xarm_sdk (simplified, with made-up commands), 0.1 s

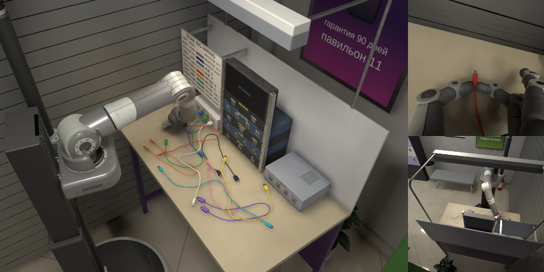R 509 508 17, -13 70 -70, 94 32 14, 3, tips 0 -16 158, 30 101 174, 0 10 160, -30 109 168. Camera 146 -994 1338, 25 68 -69, 94 -35 0
arm.set_servo_cartesian([509.1, 507.8, 17.4, 168.5, -44.7, 116.8])
arm.set_gripper_position(17)
arm.move_thumb(0.0, -16.0, 158.2)
arm.move_index(30.3, 100.9, 173.5)
arm.move_middle(0.0, 10.3, 160.3)
arm.move_ring(-30.3, 109.4, 168.3)

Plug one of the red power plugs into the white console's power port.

arm.set_servo_cartesian([500.0, 506.0, 42.0, 169.1, -43.6, 115.5])
arm.set_gripper_position(0)
arm.move_thumb(0.0, -8.0, 154.2)
arm.move_index(30.3, 95.9, 175.5)
arm.move_middle(0.0, -1.7, 153.3)
arm.move_ring(-30.3, 101.4, 173.4)
